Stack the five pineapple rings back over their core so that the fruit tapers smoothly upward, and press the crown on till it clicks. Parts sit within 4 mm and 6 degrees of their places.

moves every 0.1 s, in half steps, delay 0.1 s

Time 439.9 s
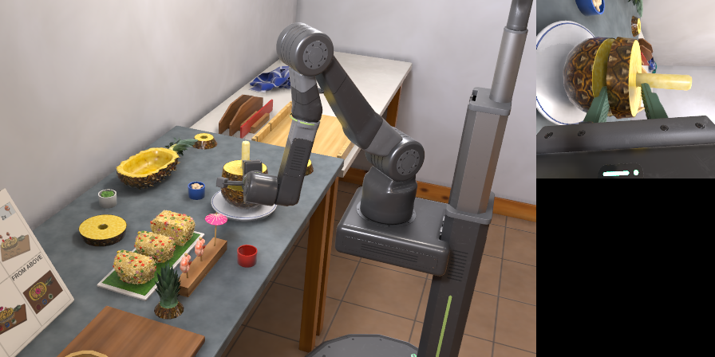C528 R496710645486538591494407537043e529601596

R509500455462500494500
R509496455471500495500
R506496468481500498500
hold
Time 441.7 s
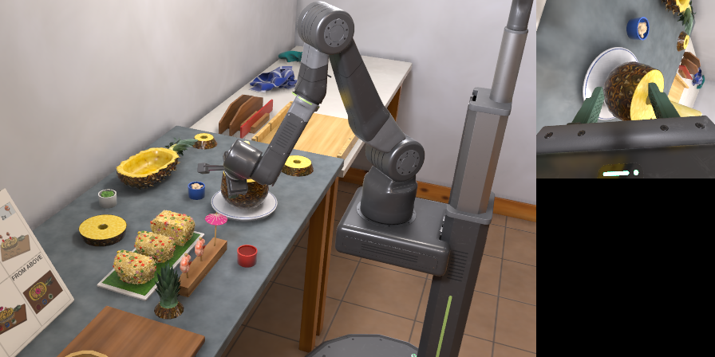C528 R482710632485570569479429567063e538592603

R376494492474464479500
R378496489471460478500
R378502484471460478500
R381508481471460478500
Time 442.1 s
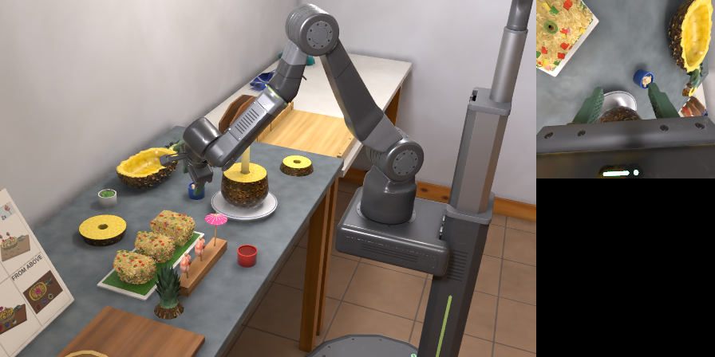C528 R455709631482585550451448570063e530595609

R384518473471458478500
R388526464471458478500
R396538453471460478500
R406548446472462480500
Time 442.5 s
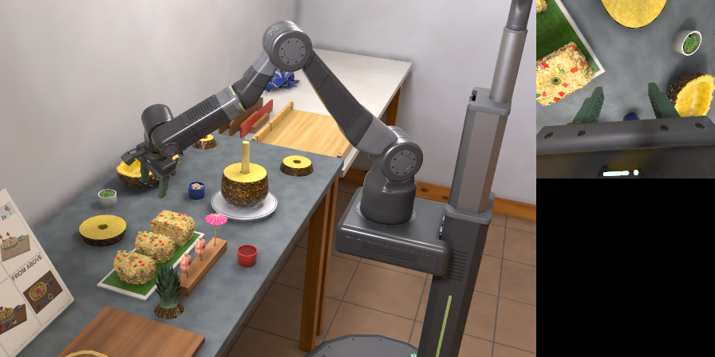C528 R430713625486596526425473560063e516608612

R422558441475466481500
R437564440479470484500
R458558452483478488500
R478544469489484492500
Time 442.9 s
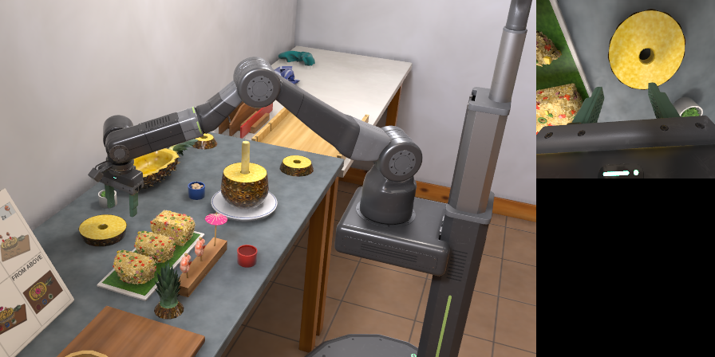C528 R412725613497600505410495542063e500631610

R495522485494492496500
hold
hold
hold
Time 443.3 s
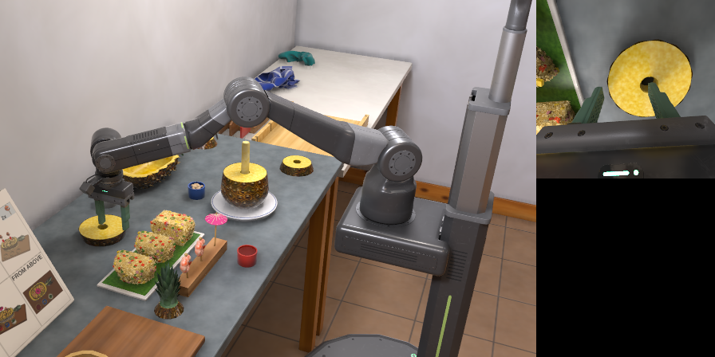C528 R409732609500600500407500536063e496640609

hold
hold
R502498499
R502496499
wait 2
